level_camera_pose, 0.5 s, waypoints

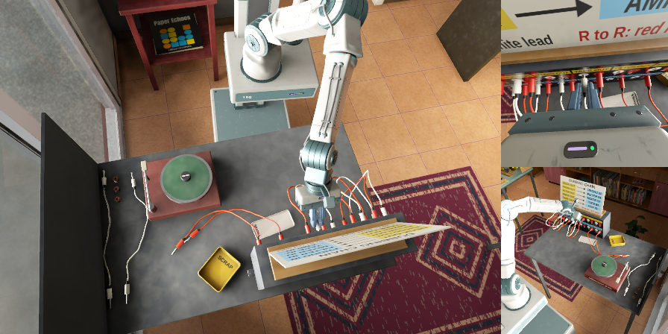R 233 876 194, 14 82 -55, -97 1 -23, 10. Camera 1020, 5 93 38, 100 -5 0
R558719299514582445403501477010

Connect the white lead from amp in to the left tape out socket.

R560719294514582444403501477000
